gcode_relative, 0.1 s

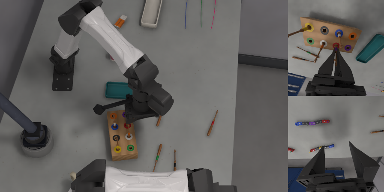R 399 -296 127, -3 1 -100, 0 100 1, 75. L 285 44 69, 0 -1 -100, -12 99 -1, 6. Camera 301 -699 1375, 2 54 -84, 100 -2 2

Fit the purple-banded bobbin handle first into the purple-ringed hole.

T2 G91 G1 X0.0 Y0.0 Z7.3 A0.1 B0.1 C0.0 S0.0
